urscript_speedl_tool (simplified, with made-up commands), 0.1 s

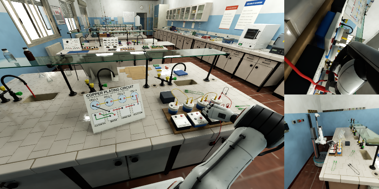R 540 604 635, 14 36 92, -99 -3 17, 0, tips 23 52 155, 26 78 158, 9 64 89, -15 61 79, -31 59 72. Base. Camera 1599, 0 58 81, 100 0 0

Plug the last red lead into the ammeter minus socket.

speedl(in_tool([0.000, 0.000, 0.000, 0.00, 0.00, 0.00]), a=5)
rq_move(255)
set_thumb([0.000, 0.000, 0.000])
set_index([0.000, 0.000, 0.000])
set_middle([0.000, 0.000, 0.000])
set_ring([0.000, 0.000, 0.000])
set_little([0.000, 0.000, 0.000])
set_base([0.000, 0.000, 0.00])
